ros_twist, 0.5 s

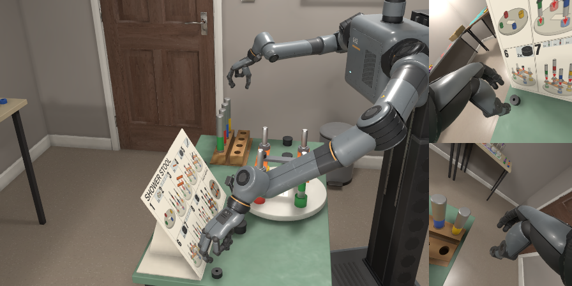R 430 -521 234, 0 -1 -100, 86 -51 0, 49, tips 17 14 124, 26 79 124, 6 80 125, -13 41 67. L 673 373 90, 0 0 -100, -88 -47 0, 47, tips 17 -15 123, 26 -79 125, 6 -79 125, -13 -40 66. Base. Camera 800 1314 916, -12 -88 -46, -99 15 -3

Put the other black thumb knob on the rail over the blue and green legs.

right_twist: {linear: {x: 0.000, y: 0.000, z: 0.000}, angular: {x: 0.00, y: 0.00, z: 0.00}}
right_gripper: {position: 0.049}
right_thumb: {thumb_x: 0.000, thumb_y: 0.000, thumb_z: 0.000}
right_index: {index_x: 0.000, index_y: 0.000, index_z: 0.000}
right_middle: {middle_x: 0.000, middle_y: 0.000, middle_z: 0.000}
right_ring: {ring_x: 0.000, ring_y: 0.000, ring_z: 0.000}
left_twist: {linear: {x: 0.002, y: 0.002, z: -0.045}, angular: {x: -0.01, y: 0.00, z: 0.05}}
left_gripper: {position: 0.047}
left_thumb: {thumb_x: 0.000, thumb_y: 0.000, thumb_z: 0.000}
left_index: {index_x: 0.000, index_y: 0.000, index_z: 0.000}
left_middle: {middle_x: 0.000, middle_y: 0.000, middle_z: 0.000}
left_ring: {ring_x: 0.000, ring_y: 0.000, ring_z: 0.000}
cmd_vel: {linear: {x: 0.000, y: 0.000}, angular: {z: 0.000}}
